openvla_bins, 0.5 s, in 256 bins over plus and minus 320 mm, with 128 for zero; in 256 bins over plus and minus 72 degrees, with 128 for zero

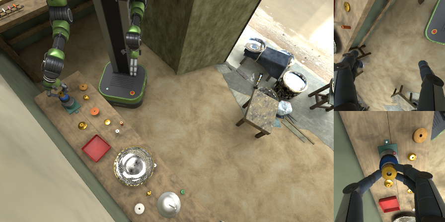R -642 -107 1130, -8 39 92, 76 -58 31, 24, tips 0 -23 144, 12 18 146, -12 18 146. L -219 -291 1276, -10 75 65, 0 -65 76, 126, tips 0 75 145, 12 -74 147, -12 -74 147. Base. Camera 1226, 9 -40 -91

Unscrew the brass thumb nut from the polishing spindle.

128 128 128 130 120 109 56 128 118 132 128 136 131 128 136 131 128 128 128 128 128 128 255 128 128 128 128 128 128 128 128 128 128 128 128
